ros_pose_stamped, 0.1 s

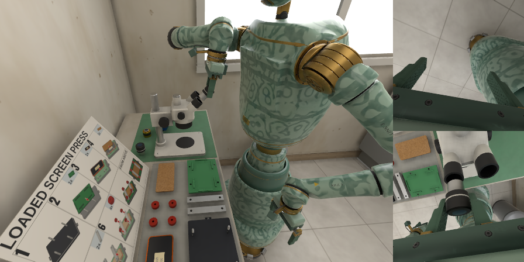R 319 -23 1041, 18 -2 -98, -17 -98 -1, 38. L 137 338 624, 0 0 -100, 0 -100 0, 110. Base. Camera 536 637 1340, -20 -80 -57, -97 25 -2
right_pose: {position: {x: 0.3189, y: -0.0227, z: 1.0413}, orientation: {x: 0.992, y: -0.088, z: 0.089, w: 0.004}}
right_gripper: {position: 0.0381}
left_pose: {position: {x: 0.1374, y: 0.3376, z: 0.6237}, orientation: {x: 1.000, y: 0.000, z: 0.000, w: 0.000}}
left_gripper: {position: 0.1100}
base: {forward: 0.0000, left: 0.0000, turn_left: 0.000}

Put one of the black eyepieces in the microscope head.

right_pose: {position: {x: 0.3228, y: -0.0224, z: 1.0389}, orientation: {x: 0.992, y: -0.088, z: 0.089, w: 0.005}}
right_gripper: {position: 0.0003}
left_pose: {position: {x: 0.1375, y: 0.3374, z: 0.6238}, orientation: {x: 1.000, y: 0.000, z: 0.000, w: 0.000}}
base: {forward: 0.0000, left: 0.0001, turn_left: 0.000}
